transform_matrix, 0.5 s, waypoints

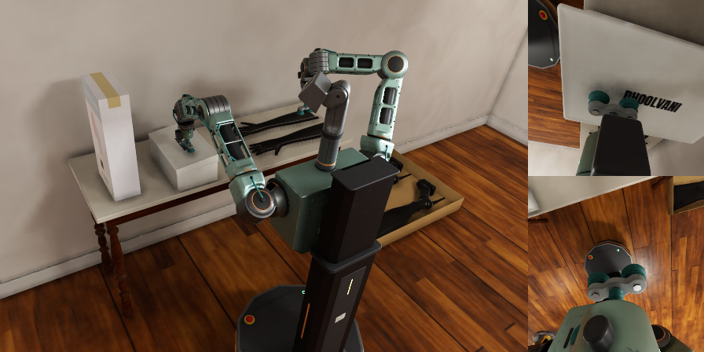R 409 -192 1111, 0 0 -100, 0 -100 0, 40. L 681 197 887, -1 -6 -100, 100 0 -1, 0. Camera -766 832 1942, 65 -47 -60, -54 -84 8
right matrix: 1.000 0.000 0.000 0.409 0.000 -1.000 0.000 -0.192 0.000 0.000 -1.000 1.111; gripper: 0.040
left matrix: 0.002 1.000 -0.009 0.681 0.998 -0.002 -0.059 0.197 -0.059 -0.009 -0.998 0.887; gripper: 0.000

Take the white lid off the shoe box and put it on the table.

left matrix: 0.001 1.000 -0.009 0.680 0.994 -0.002 -0.105 0.198 -0.105 -0.009 -0.994 0.864
